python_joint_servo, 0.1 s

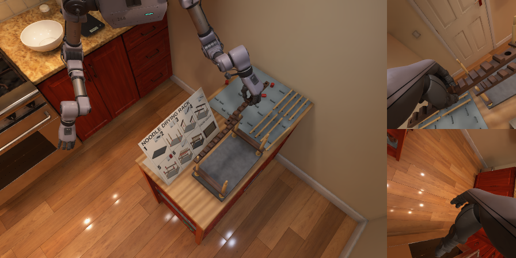R joints -17 23 97 -5 -69 0, 299 -494 46, -40 -47 -79, 91 -8 -41, 96, tips 15 -12 123, 26 105 124, 5 106 125, -16 106 122, -40 102 103. L joints 12 21 115 2 -95 34, 497 410 289, 1 0 -100, -85 -52 -1, 14, tips 15 -32 124, 22 -61 125, 5 -61 125, -12 -42 56, -28 -39 51. Torso joints 692. Base. Camera 1091 -29 1204, -49 14 -86, 28 96 0
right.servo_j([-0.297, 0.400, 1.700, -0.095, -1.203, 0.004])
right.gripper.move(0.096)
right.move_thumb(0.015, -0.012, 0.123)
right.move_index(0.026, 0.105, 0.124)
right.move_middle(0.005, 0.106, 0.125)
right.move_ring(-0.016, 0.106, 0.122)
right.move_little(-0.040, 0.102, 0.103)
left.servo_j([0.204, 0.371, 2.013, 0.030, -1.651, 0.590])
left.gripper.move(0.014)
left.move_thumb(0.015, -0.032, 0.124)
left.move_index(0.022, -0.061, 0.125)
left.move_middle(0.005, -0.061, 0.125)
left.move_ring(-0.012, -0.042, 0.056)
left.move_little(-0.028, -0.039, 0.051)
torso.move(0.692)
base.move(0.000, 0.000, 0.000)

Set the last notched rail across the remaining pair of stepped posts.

right.servo_j([-0.297, 0.402, 1.700, -0.091, -1.203, 0.005])
left.servo_j([0.379, 0.257, 1.876, -0.072, -1.678, 0.496])
left.gripper.move(0.000)
left.move_thumb(0.018, -0.059, 0.113)
left.move_index(0.021, -0.048, 0.120)
left.move_middle(0.005, -0.047, 0.118)
left.move_ring(-0.011, -0.041, 0.056)
left.move_little(-0.027, -0.039, 0.052)
